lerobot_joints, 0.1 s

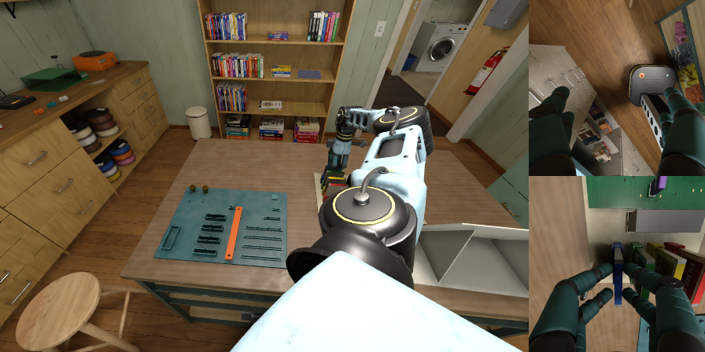R joints 68 95 -101 48 -65 69 7, 220 -751 112, -2 2 -100, -50 86 2, 11, tips 19 -12 130, 19 15 131, -19 14 131, -19 -13 131. L joints 98 104 -96 139 -90 93 -55, 300 356 230, 0 0 -100, 0 -100 0, 112, tips 19 66 131, 19 -66 131, -19 -66 131, -19 66 131. Torso joints 757. Base. Head -55 44. Camera 98 -69 661, 41 -59 -70, -82 -57 0
{"right_j1.pos": 67.7, "right_j2.pos": 95.4, "right_j3.pos": -101.1, "right_j4.pos": 48.2, "right_j5.pos": -65.0, "right_j6.pos": 68.6, "right_j7.pos": 7.4, "right_grip.pos": 10, "right_thumb_x.pos": 18.6, "right_thumb_y.pos": -12.2, "right_thumb_z.pos": 130.4, "right_index_x.pos": 18.6, "right_index_y.pos": 15.2, "right_index_z.pos": 131.2, "right_middle_x.pos": -18.6, "right_middle_y.pos": 14.4, "right_middle_z.pos": 131.0, "right_ring_x.pos": -18.6, "right_ring_y.pos": -12.8, "right_ring_z.pos": 130.7, "left_j1.pos": 98.4, "left_j2.pos": 103.7, "left_j3.pos": -96.3, "left_j4.pos": 138.8, "left_j5.pos": -90.1, "left_j6.pos": 92.6, "left_j7.pos": -54.9, "left_grip.pos": 100, "left_thumb_x.pos": 18.6, "left_thumb_y.pos": 66.1, "left_thumb_z.pos": 131.0, "left_index_x.pos": 18.6, "left_index_y.pos": -66.1, "left_index_z.pos": 131.0, "left_middle_x.pos": -18.6, "left_middle_y.pos": -66.1, "left_middle_z.pos": 131.0, "left_ring_x.pos": -18.6, "left_ring_y.pos": 66.1, "left_ring_z.pos": 131.0, "t1.pos": 756.7, "forward.pos": 0.0, "left.pos": 0.0, "turn_left.pos": 0.0, "pan.pos": -54.9, "tilt.pos": 44.0}

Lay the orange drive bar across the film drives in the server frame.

{"right_j1.pos": 67.8, "right_j2.pos": 95.7, "right_j3.pos": -100.6, "right_j4.pos": 48.5, "right_j5.pos": -65.6, "right_j6.pos": 69.0, "right_j7.pos": 7.6, "right_grip.pos": 10, "right_thumb_x.pos": 18.6, "right_thumb_y.pos": -13.7, "right_thumb_z.pos": 130.4, "right_index_x.pos": 18.6, "right_index_y.pos": 15.1, "right_index_z.pos": 131.0, "right_middle_x.pos": -18.6, "right_middle_y.pos": 14.3, "right_middle_z.pos": 130.9, "right_ring_x.pos": -18.6, "right_ring_y.pos": -14.3, "right_ring_z.pos": 130.7, "left_j1.pos": 98.4, "left_j2.pos": 103.7, "left_j3.pos": -96.4, "left_j4.pos": 138.8, "left_j5.pos": -90.1, "left_j6.pos": 92.5, "left_j7.pos": -54.9, "left_grip.pos": 100, "left_thumb_x.pos": 18.6, "left_thumb_y.pos": 66.1, "left_thumb_z.pos": 131.0, "left_index_x.pos": 18.6, "left_index_y.pos": -66.1, "left_index_z.pos": 131.0, "left_middle_x.pos": -18.6, "left_middle_y.pos": -66.1, "left_middle_z.pos": 131.0, "left_ring_x.pos": -18.6, "left_ring_y.pos": 66.1, "left_ring_z.pos": 131.0, "t1.pos": 756.7, "forward.pos": 0.0, "left.pos": 0.0, "turn_left.pos": 0.0, "pan.pos": -54.9, "tilt.pos": 44.0}
